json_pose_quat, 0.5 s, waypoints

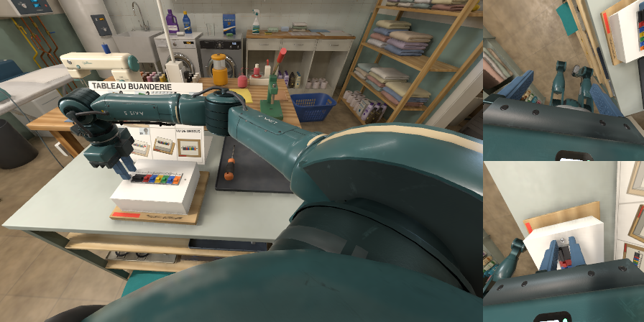R 568 -62 111, 0 1 -100, 65 -76 0, 22. L 341 161 326, 0 0 -100, 0 -100 0, 110. Base. Head -45 44. Camera 87 -58 490, 51 -51 -70, -71 -71 0
{"right": {"position": [0.568, -0.062, 0.111], "rotation": [0.003, -0.938, -0.347, -0.003], "gripper": 0.022}, "left": {"position": [0.341, 0.161, 0.326], "rotation": [0.000, 1.000, 0.000, 0.000], "gripper": 0.110}, "base": [0.000, 0.000, 0.000], "head": [-0.787, 0.772]}

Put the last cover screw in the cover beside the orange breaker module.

{"right": {"position": [0.519, -0.155, 0.138], "rotation": [0.004, -0.938, -0.347, -0.003]}}
